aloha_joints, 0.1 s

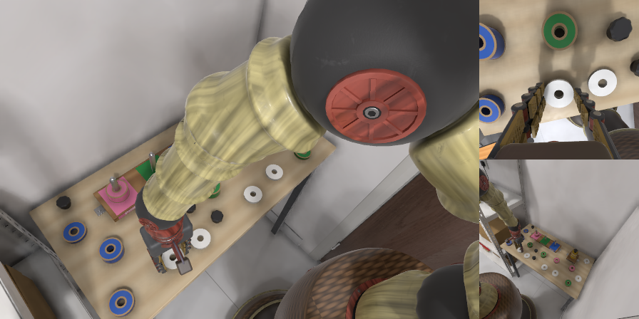R joints -47 15 42 102 0 21 35, 346 336 38, -1 -1 -100, 19 -98 0, 50. Torso joints 255. Base. Camera 113 351 793, 48 -30 -82, -37 -92 12
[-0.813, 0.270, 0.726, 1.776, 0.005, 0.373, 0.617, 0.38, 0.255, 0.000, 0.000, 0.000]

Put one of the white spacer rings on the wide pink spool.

[-0.787, 0.274, 0.674, 1.729, 0.003, 0.471, 0.594, 0.29, 0.255, 0.000, 0.000, 0.000]
